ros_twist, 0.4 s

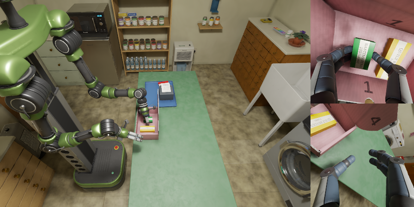R 474 -172 977, 82 -2 -57, 49 -51 71, 32, tips 0 -25 145, 12 24 147, -12 24 146. L 524 53 869, 14 2 -99, 15 -99 0, 44, tips 0 30 145, 12 -30 146, -12 -33 147. Base. Camera 577 -684 1870, 1 67 -74, 100 -2 -1

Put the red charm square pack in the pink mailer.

right_twist: {linear: {x: 0.000, y: 0.000, z: 0.000}, angular: {x: 0.00, y: 0.00, z: 0.00}}
right_gripper: {position: 0.032}
right_thumb: {thumb_x: 0.000, thumb_y: 0.000, thumb_z: 0.000}
right_index: {index_x: 0.000, index_y: 0.000, index_z: 0.000}
right_middle: {middle_x: 0.000, middle_y: 0.000, middle_z: 0.000}
left_twist: {linear: {x: -0.013, y: 0.028, z: 0.132}, angular: {x: 0.00, y: 0.00, z: 0.02}}
left_gripper: {position: 0.053}
left_thumb: {thumb_x: 0.000, thumb_y: 0.010, thumb_z: 0.000}
left_index: {index_x: 0.000, index_y: -0.010, index_z: 0.001}
left_middle: {middle_x: 0.000, middle_y: -0.003, middle_z: 0.001}
cmd_vel: {linear: {x: 0.000, y: 0.000}, angular: {z: 0.000}}
